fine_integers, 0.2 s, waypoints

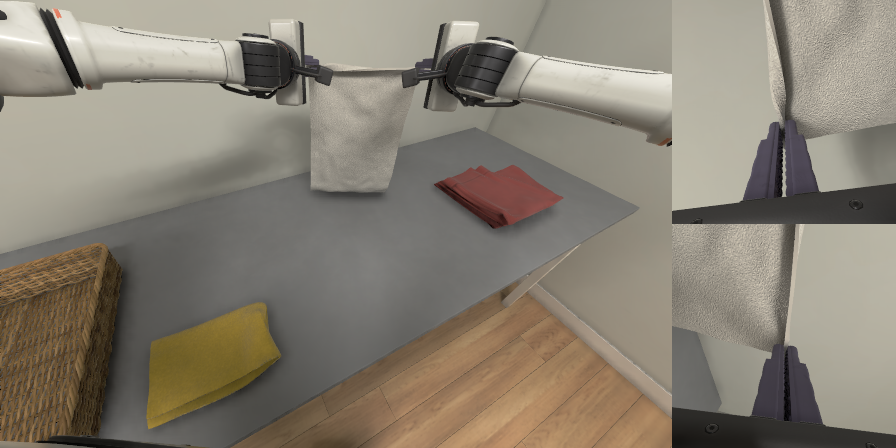R 801 -122 1198, 97 14 -21, 22 -1 98, 2. L 801 127 1197, 97 -14 -22, -22 0 -98, 5. Base. Head 6 46. Camera 151 8 1345, 69 7 -72, 10 -100 0
80053,-12238,119755,13172,14653,12176,241,80097,12664,119681,-13137,14734,-12077,482,0,0,0,986,7989

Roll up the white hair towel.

77669,-12274,117746,13732,15234,11709,0,77604,12716,117771,-13746,15294,-11667,612,-1,1,2,982,7987
